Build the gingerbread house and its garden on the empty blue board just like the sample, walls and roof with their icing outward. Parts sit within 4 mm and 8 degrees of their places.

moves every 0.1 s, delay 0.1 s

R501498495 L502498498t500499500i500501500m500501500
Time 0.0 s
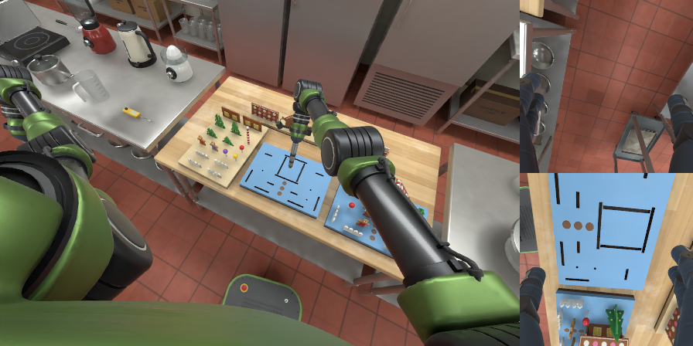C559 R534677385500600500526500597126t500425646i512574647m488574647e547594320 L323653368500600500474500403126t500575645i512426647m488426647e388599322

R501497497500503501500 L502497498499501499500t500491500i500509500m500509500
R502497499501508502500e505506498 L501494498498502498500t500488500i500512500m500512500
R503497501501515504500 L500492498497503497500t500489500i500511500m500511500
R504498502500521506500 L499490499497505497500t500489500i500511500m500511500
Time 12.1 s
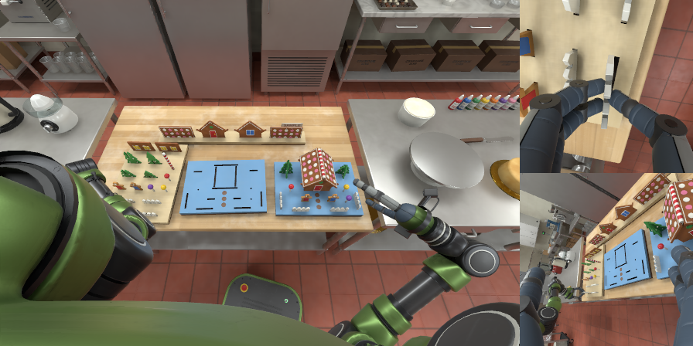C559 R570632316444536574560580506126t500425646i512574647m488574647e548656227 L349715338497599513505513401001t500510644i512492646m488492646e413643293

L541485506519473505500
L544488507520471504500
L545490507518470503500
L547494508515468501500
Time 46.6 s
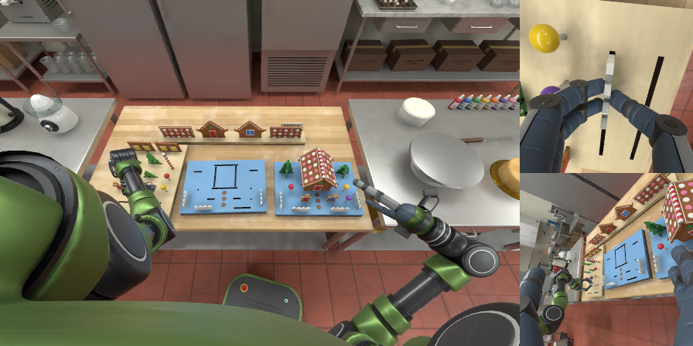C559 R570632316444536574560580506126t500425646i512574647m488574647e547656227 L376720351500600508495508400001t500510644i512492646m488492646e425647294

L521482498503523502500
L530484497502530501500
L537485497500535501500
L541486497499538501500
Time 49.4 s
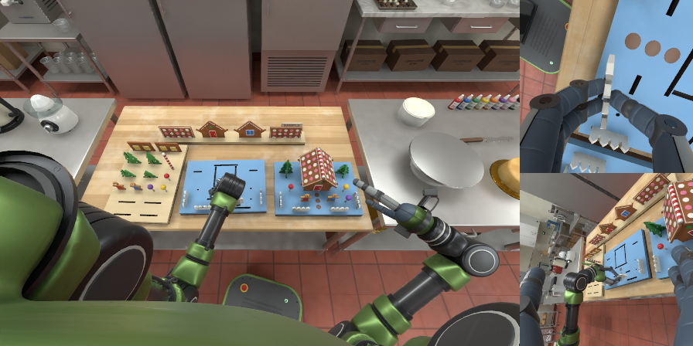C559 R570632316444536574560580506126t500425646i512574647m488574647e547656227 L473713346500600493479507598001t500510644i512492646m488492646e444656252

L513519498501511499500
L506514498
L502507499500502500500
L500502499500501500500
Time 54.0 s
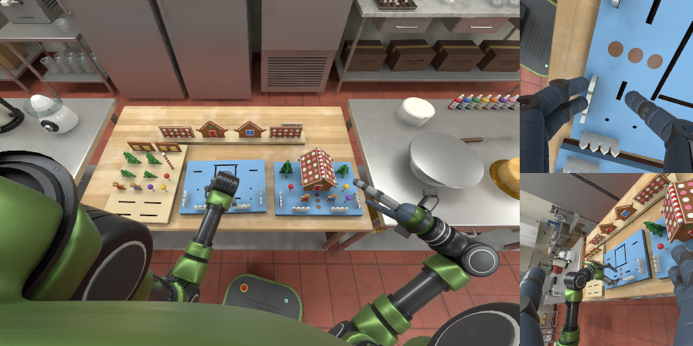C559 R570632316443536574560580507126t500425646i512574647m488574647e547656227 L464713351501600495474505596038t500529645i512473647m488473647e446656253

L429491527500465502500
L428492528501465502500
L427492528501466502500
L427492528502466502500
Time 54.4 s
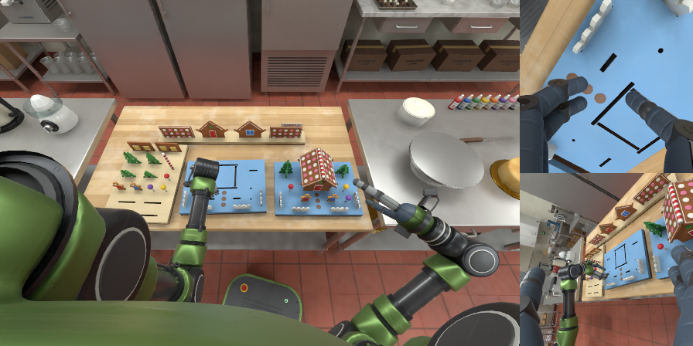C559 R570632316444536574560580506126t500425646i512574647m488574647e547656227 L442710360501600495439505579039t500529645i512473647m488473647e448656262

L427493528502466502500
L427494528501465502500
L428495528501466502500
L431498526501467502500
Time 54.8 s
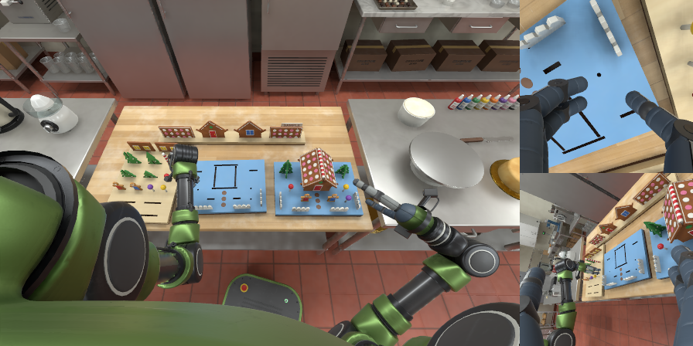C559 R570632316444536574560580507126t500425646i512574647m488574647e547656227 L418708369502600497414503550039t500529645i512473647m488472647e446655277

L436501524502469502500
L445506520502474502500
L456511515501479502500
L471515510501486501500
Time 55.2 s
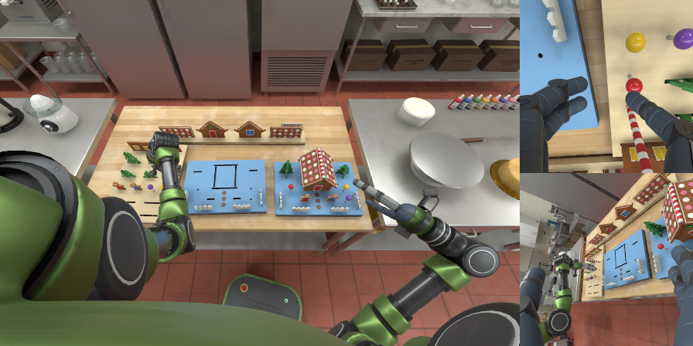C559 R570632316444536574560580506126t500425646i512574647m488574647e547656227 L397708378501600499401501517039t500529645i512473647m488472647e439651292

L484516505501492501500
L493512502
hold
hold
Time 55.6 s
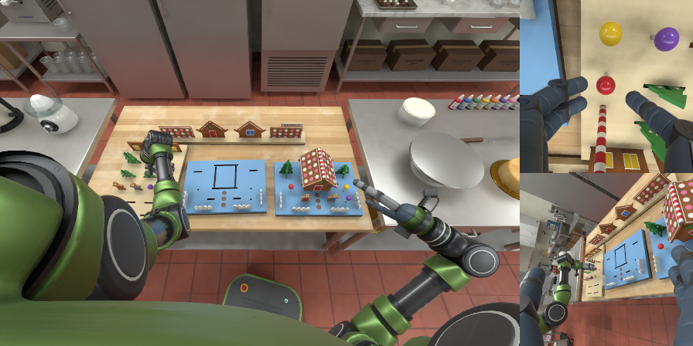C559 R570632316444536574560580506126t500425646i512574647m488574647e547656227 L389713380500600500400500504039t500529645i512473647m488472647e435648299

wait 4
L501499499
hold
hold
L501506499
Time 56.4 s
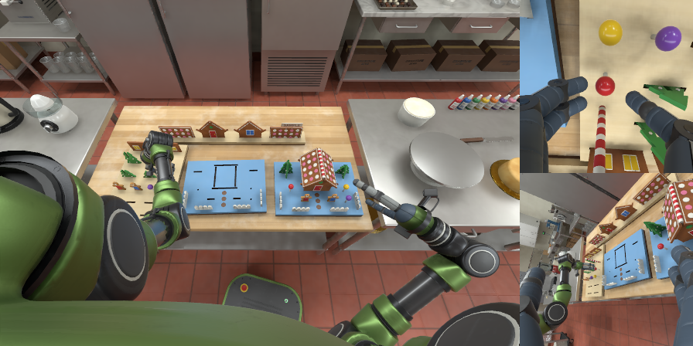C559 R570632316444536574560580506126t500425646i512574647m488574647e547656227 L389714381500600500400500504039t500529645i512473647m488472647e435648299

L501513499
L500517499
L500516499499500499500
L500511499
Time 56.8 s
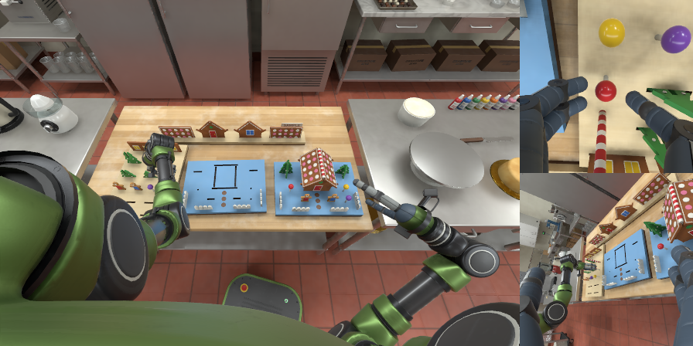C559 R570632316444536574560580506126t500425646i512574647m488574647e547656227 L389718381500600500400500504039t500529645i512473647m488472647e435647299

hold
hold
Lt500497500i500504500m500504500
Lt500496500i500505500m500505500
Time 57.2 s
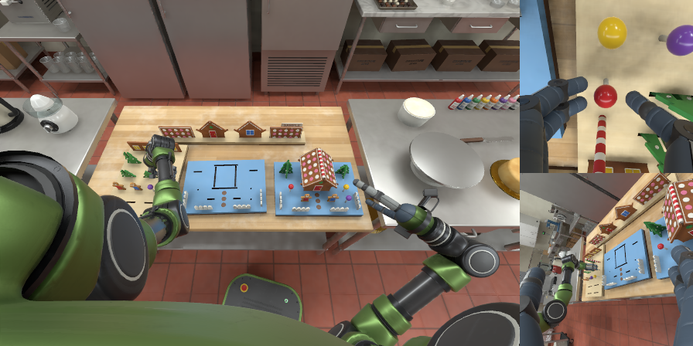C559 R570632316444536574560580506126t500425646i512574647m488574647e547656227 L389720381501600499400501504039t500529645i512473647m488473647e434647301

Lt500496500i500505500m500505500
Lt500496500i500505500m500505500
Lt500496500i500505500m500505500
Lt500496500i500505500m500505500
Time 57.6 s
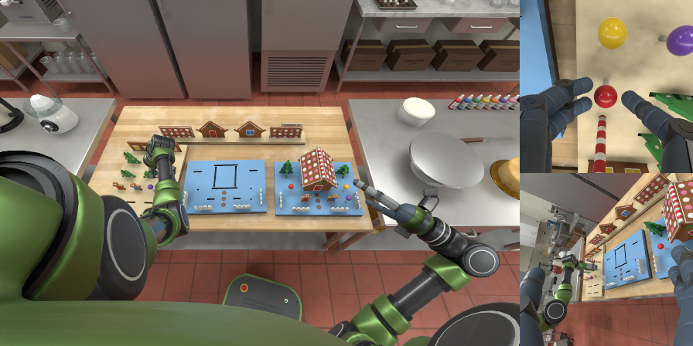C559 R570632316444536574560580506126t500425646i512574647m488574647e547656227 L389720381501600499400501504028t500524645i512479647m488479647e434647301

Lt500496500i500505500m500505500
Lt500496500i500505500m500505500
Lt500496500i500505500m500505500
Lt500501500i500501500m500501500
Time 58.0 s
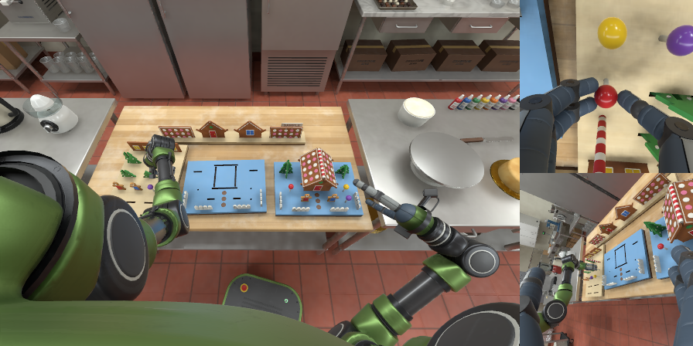C559 R570632316444536574560580506126t500425646i512574647m488574647e547656227 L389720381501600499400501504019t500520645i512484647m488484647e434647301

Lt500495498i500504498m500504498
Lt500488495i500508496m500509496
Lt500484493i500511495m500512495
L500494499t500485494m500511496
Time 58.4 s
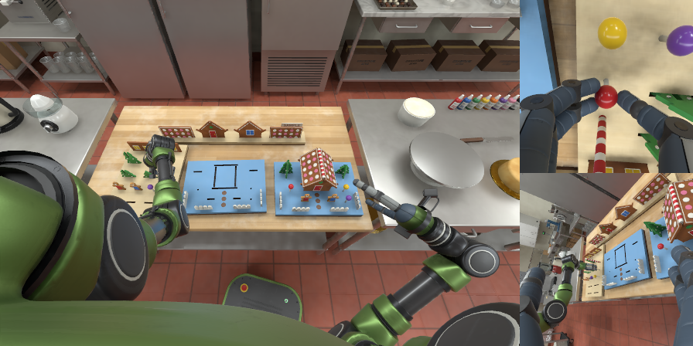C559 R570632316444536574560580506126t500425646i512574647m488574647e547656227 L389720381501600499400501504016t500518644i512485646m488485646e434647301

L500488499i500511496
L500482499t500487495
L500480499
L500485499
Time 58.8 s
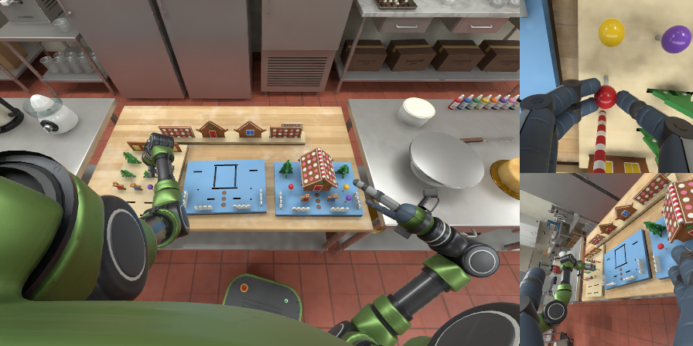C559 R570632316444536574560580506126t500425646i512574647m488574647e547656227 L389717381501600499400501504015t500518644i512486646m488486646e435647300

L501491498
hold
hold
hold
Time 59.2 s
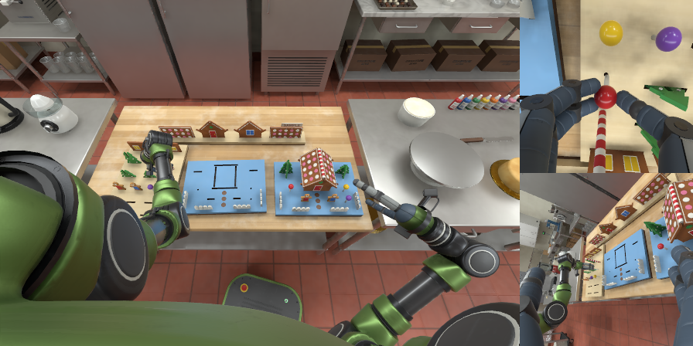C559 R570632316444536574560580506126t500425646i512574647m488574647e547656227 L389714381501600499400501504015t500518644i512486646m488486646e435647299

L505492498
L511486495
L523483491501499500500
L534484487501498499500
L547489482500497499500
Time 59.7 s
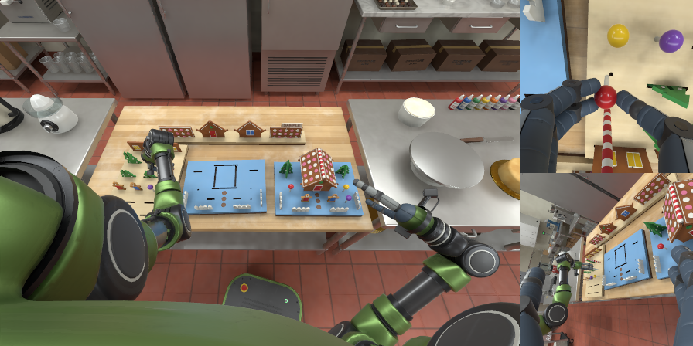C559 R570632316444536574560580506126t500425646i512574647m488574647e547656227 L392711380501600500400501504015t500518644i512486646m488486646e437648297

L556493479500497499500
L560498477500497499500
L559502477500497498500
L550507480500497498500
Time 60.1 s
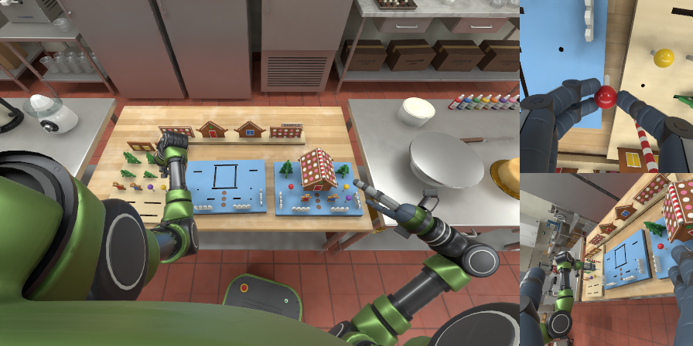C559 R570632316444536574560580506126t500425646i512574647m488574647e547656227 L409708374501600500400501500015t500518644i512486646m488486646e443652289

L540511484
L526515489
L515515494
L507512496
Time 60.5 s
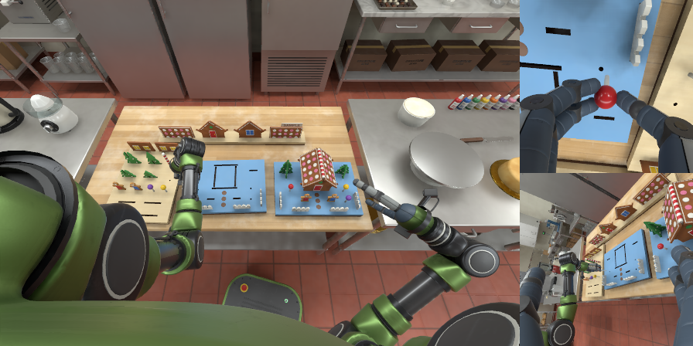C559 R570632316444536574560580506126t500425646i512574647m488574647e547656227 L423711369503600500400503498015t500518644i512486646m488486646e446654283

hold
hold
hold
hold
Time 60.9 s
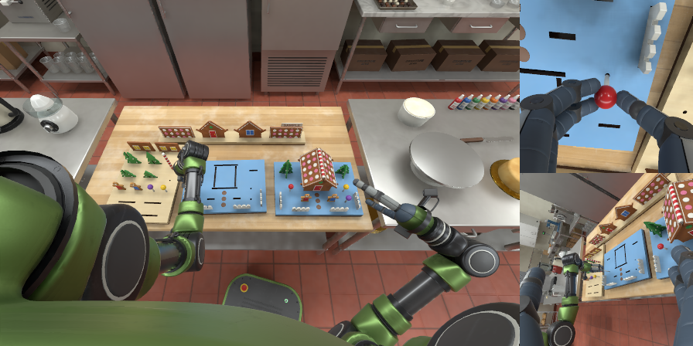C559 R570632316444536574560580507126t500425646i512574647m488574647e547656227 L425714368503600500400503498015t500518644i512486646m488486646e447654282

hold
L500501499
L500502499
L500504499
L500504499
L499504499
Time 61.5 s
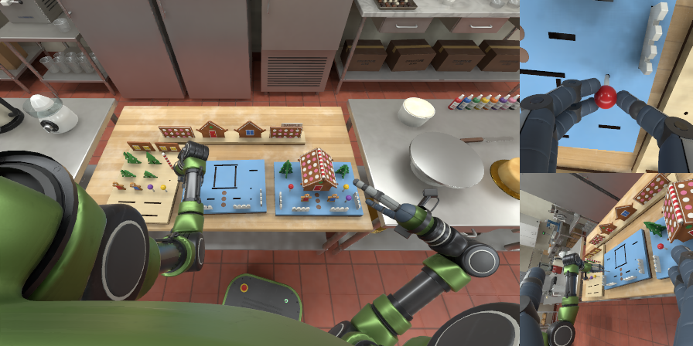C559 R570632316444536574560580506126t500425646i512574647m488574647e547656227 L425715368503600500400503498015t500518644i512486646m488486646e447654282

L499503499
hold
hold
hold
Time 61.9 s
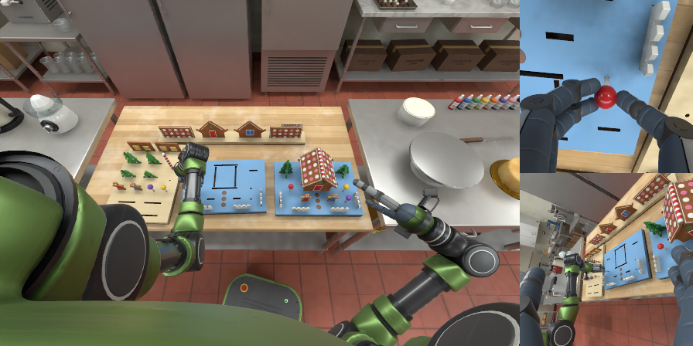C559 R570632316444536574560580506126t500425646i512574647m488574647e547656227 L425717368503600500400503498015t500518644i512486646m488486646e447654282

L500504499
L500508499
L500508499
Lt500491497i500508497m500509497
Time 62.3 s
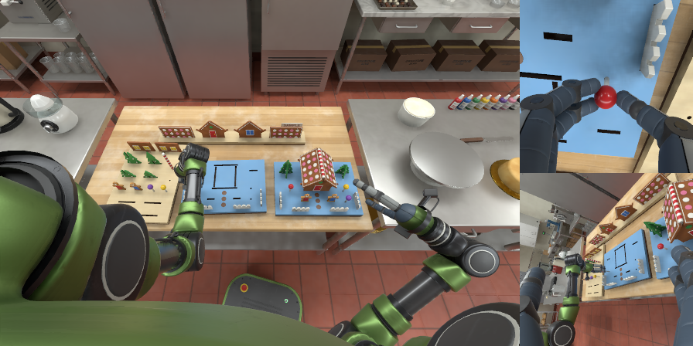C559 R570632316444536574560580506126t500425646i512574647m488574647e547656227 L425718368503600500400503498015t500518644i512486646m488486646e447654282

Lt500497499i500503499m500503499
Lt500501500i500499500m500499500
Lt500502500i500498500m500498500
Li500498500m500498500
hold
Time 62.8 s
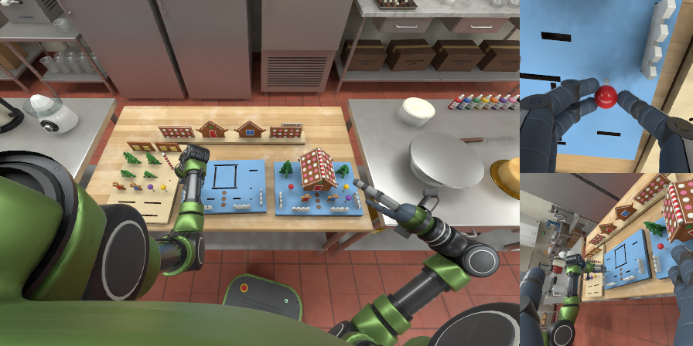C559 R570632316444536574560580506126t500425646i512574647m488574647e547656227 L425719368503600500400503498020t500520644i512483646m488484646e447654282

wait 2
L500489499500499499500t500508500i500491500m500491500
L497479499t500509501m500490500
L489472499500495500500t500507501i500492500
L478472498500491500500t500502501
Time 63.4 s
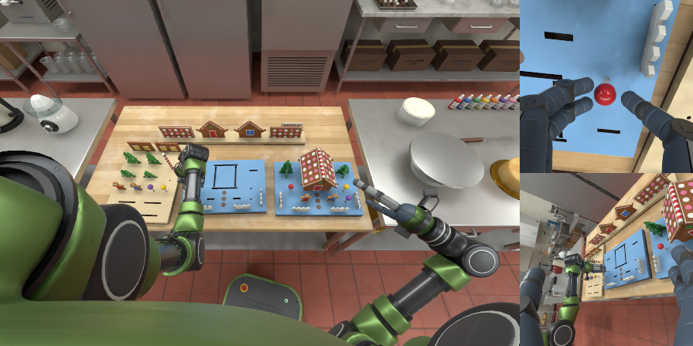C559 R570632316444536574560580506126t500425646i512574647m488574647e547656227 L425716368504600500400504497032t500526644i512477646m488477646e447654282

L462477498500486501500
L449484496499481501500
L438491496499478502500
L433497496499476502500
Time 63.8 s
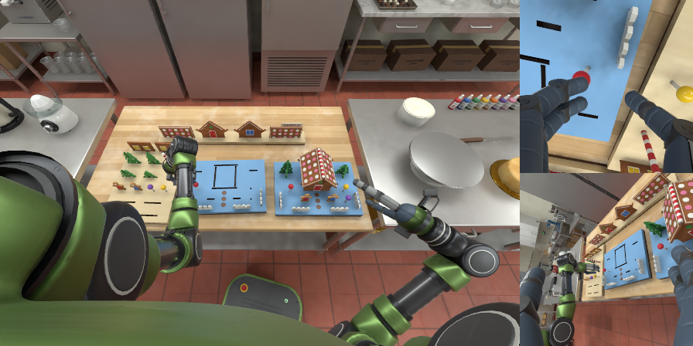C559 R570632316443536574560580507126t500425646i512574647m488574647e547656227 L414709367503600500401503483038t500528645i512473646m488473646e444653285

L437504495499478502500
L447510495500482502500
L464514496500488502500
L478516497500492502500
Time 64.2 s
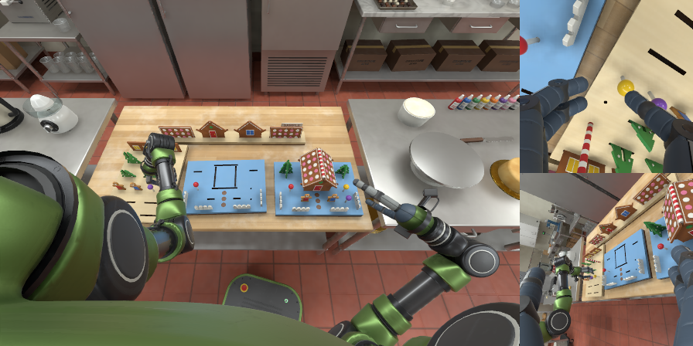C559 R570632316444536574560580506126t500425646i512574647m488574647e547656227 L394710366502600500409501459038t500528645i512473646m488473646e438651291

L490512498
hold
hold
hold
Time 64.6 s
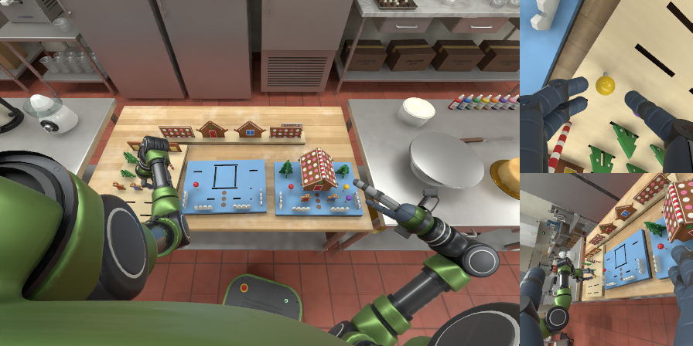C559 R570632316444536574560580506126t500425646i512574647m488574647e547656227 L388714366500600500412500453038t500528645i512473646m488473646e435650294

hold
L501506499
L501513499
L501517499500500501500
L500517499
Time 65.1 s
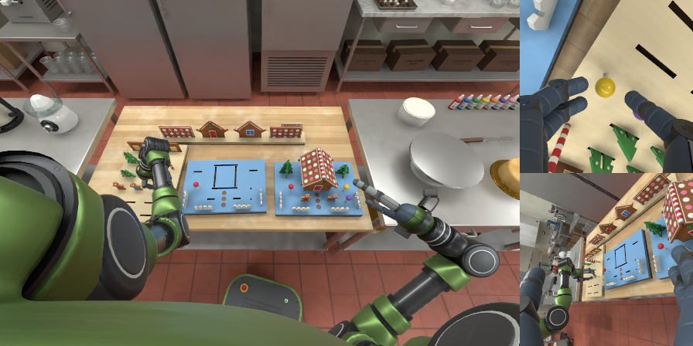C559 R570632316444536574560580506126t500425646i512574647m488574647e547656227 L389716366500600500412500453038t500528645i512473646m488473646e435650294

L500511499
hold
hold
Lt500496500i500503500m500504500
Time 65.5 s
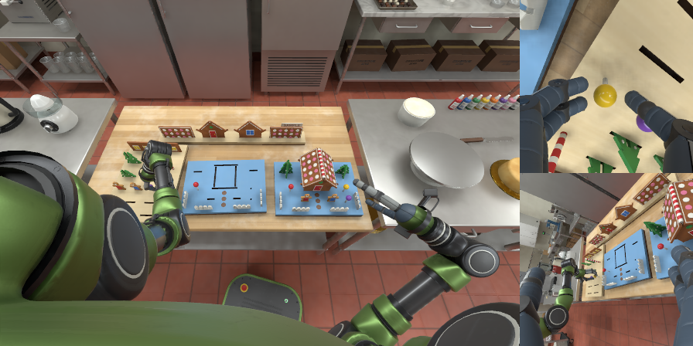C559 R570632316444536574560580506126t500425646i512574647m488574647e547656227 L388720366499600500412499453038t500528645i512473646m488473646e435649295

Lt500495500i500504500
Lt500495500m500505500
Lt500495500i500504500m500504500
Lt500495500i500504500m500504500
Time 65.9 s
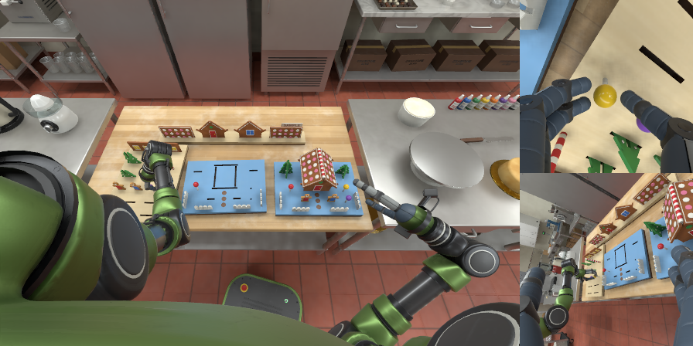C559 R570632316444536574560580506126t500425646i512574647m488574647e547656227 L388720366499600500412499453029t500523645i512477646m488477646e435649295

Lt500495500m500504500
Lt500495500i500504500m500504500
Lt500495500i500504500m500504500
Lt500500501m500505500
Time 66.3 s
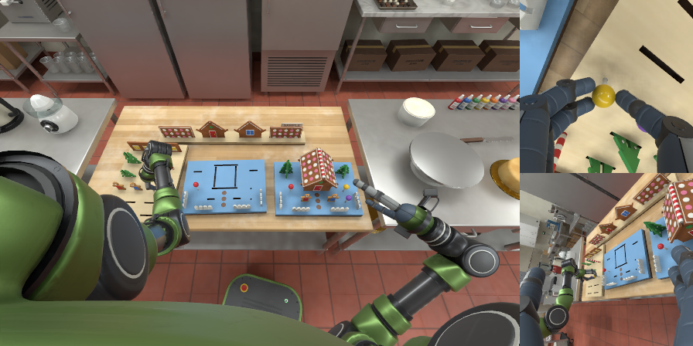C559 R570632316444536574560580506126t500425646i512574647m488574647e547656227 L388720366499600500412499453020t500518646i512481646m488481646e435649295

Lt500497499i500501500m500502500
L501500499t500490496i500505498m500506498
Lt500484493i500509497m500509496
L501499499t500484493i500511496m500511495
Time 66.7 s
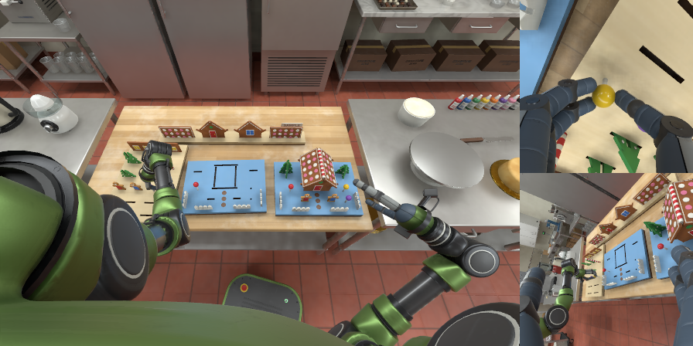C559 R570632316444536574560580506126t500425646i512574647m488574647e547656227 L389720366499600500412499453017t500516645i512482646m488483647e435649295

L500494499i500512496m500512495
L500488499
L500482499m500512496
L500480499
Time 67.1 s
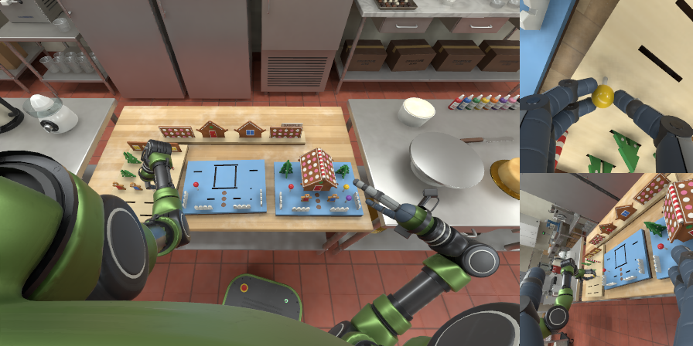C559 R570632316444536574560580506126t500425646i512574647m488574647e547656227 L389719366499600500412499453015t500515645i512482646m488483646e436649294

L500484498499500500500
hold
L500496499
hold
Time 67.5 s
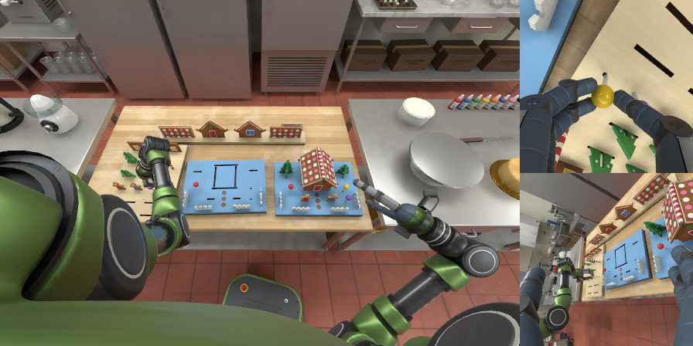C559 R570632316444536574560580507126t500425646i512574647m488574647e547656227 L388714366499600499412499453015t500515644i512482646m488483646e436650294

hold
hold
L506490498500501500500
L514480497500502500500
L529474495500504500500
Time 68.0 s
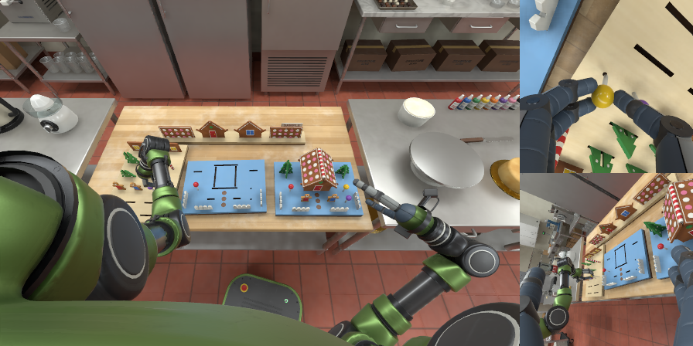C559 R570632316444536574560580506126t500425646i512574647m488574647e547656227 L389713366499600499412499453015t500515644i512482646m488483646e436650294

L544473493500505499500
L559476491499507498500
L569480491499509498500
L574486491498510498500
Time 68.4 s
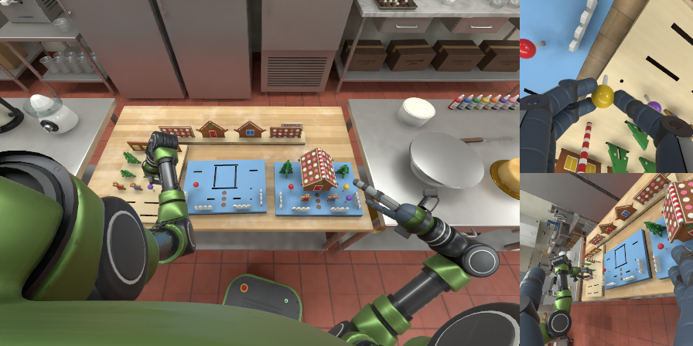C559 R570632316444536574560580506126t500425646i512574647m488574647e547656227 L401705364500600499409499458015t500515644i512482646m488483646e441652289

L577490493499510498500
L578495497499511498500
L580499501500511498500
L581502505501511497500
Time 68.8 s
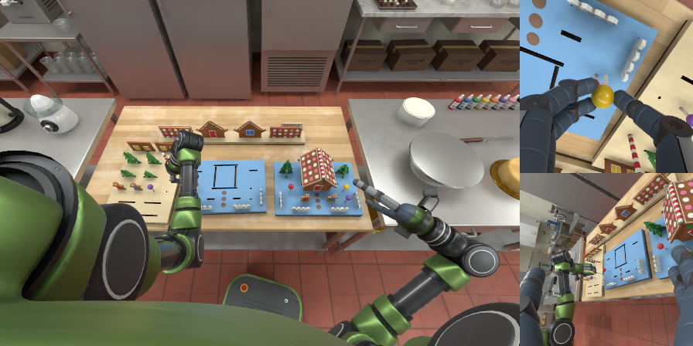C559 R570632316444536574560580506126t500425646i512574647m488574647e547656227 L426701362501600498405500469015t500515644i512482646m488483646e447654283

L582505507502511497500
L582506509502511497500
L582508510502511498500
L580510511501511498500
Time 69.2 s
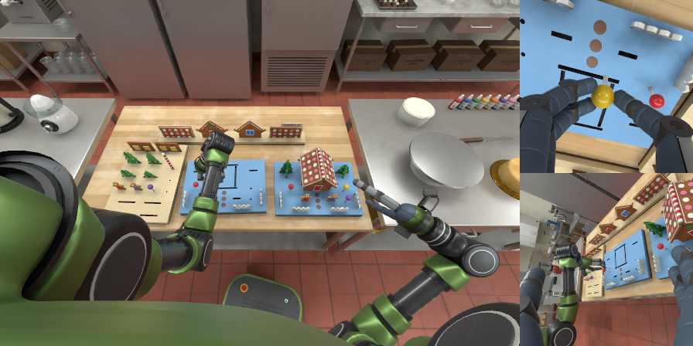C559 R570632316444536574560580506126t500425646i512574647m488574647e547656227 L452703364502600499402502481015t500515644i512482646m488483646e452654284

L575513511501510498500
L565517509501509497500
L552521506501507498500
L535522504
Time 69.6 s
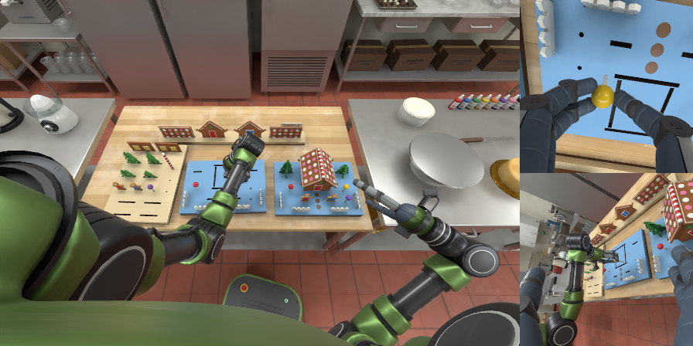C559 R570632316444536574560580506126t500425646i512574647m488574647e547656227 L477707368504600499400504493015t500515644i512482646m488483646e460651290

L520520502500503499500
L508514500
hold
hold
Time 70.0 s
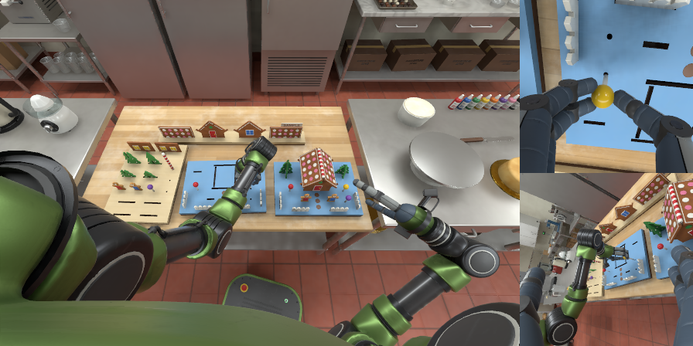C559 R570632316444536574560580506126t500425646i512574647m488574647e547656227 L487714369504600499400504498015t500515644i512482646m488483646e463650293

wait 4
L499500500
Lt500487495i500512496
hold
L499499499
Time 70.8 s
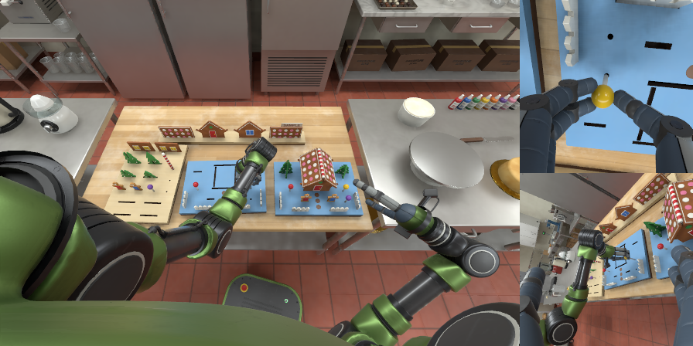C559 R570632316443536574560580507126t500425646i512574647m488574647e547656227 L487715369505600499400505498015t500515645i512482646m488483646e464650293

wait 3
L499500499
L499501499
L499503499
L499504499
L499504499
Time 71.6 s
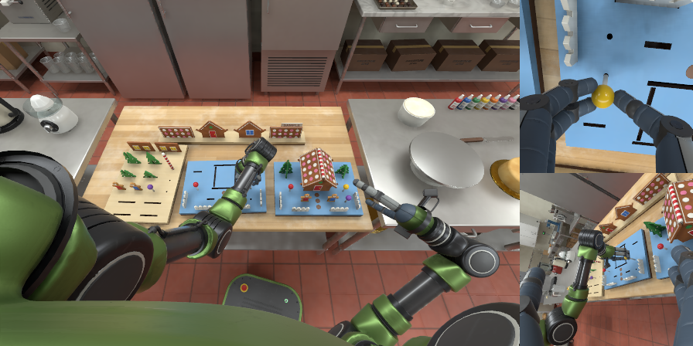C559 R570632316444536574560580507126t500425646i512574647m488574647e547656227 L486715369505600499400505498015t500515645i512482646m488483646e463650293

L499504499
hold
hold
hold
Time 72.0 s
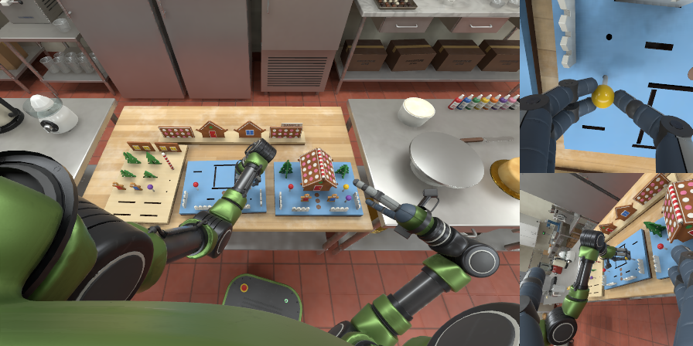C559 R570632316444536574560580507126t500425646i512574647m488574647e547656227 L486716369505600499400505498015t500515645i512482646m488483646e463650293

hold
L500505499
L500509499
L500508499
L499504499t500490497i500510497m500510497
